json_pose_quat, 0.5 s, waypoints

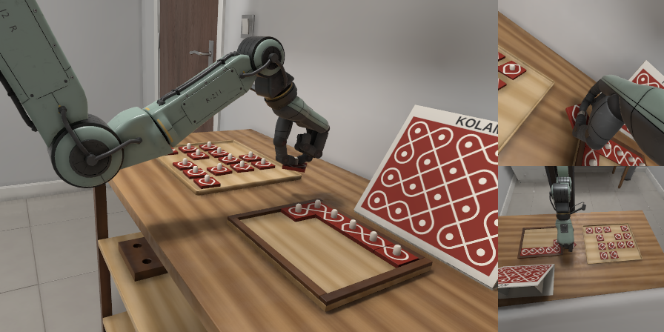R 656 -111 82, 1 1 -100, 97 -26 1, 0, tips 22 43 128, 25 69 130, 8 54 75, -13 52 68. Base. Camera 13 -619 340, 66 68 -31, 73 -68 7
{"arm": {"position": [0.656, -0.111, 0.082], "rotation": [0.001, -0.793, -0.609, -0.006], "gripper": 0.000, "thumb": [0.022, 0.043, 0.128], "index": [0.025, 0.069, 0.130], "middle": [0.008, 0.054, 0.075], "ring": [-0.013, 0.052, 0.068]}, "base": [0.000, 0.000, 0.000]}

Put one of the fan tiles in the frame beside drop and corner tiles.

{"arm": {"position": [0.583, -0.215, 0.063], "rotation": [-0.001, -0.938, -0.346, 0.001], "thumb": [0.023, 0.047, 0.126], "index": [0.025, 0.064, 0.128]}}
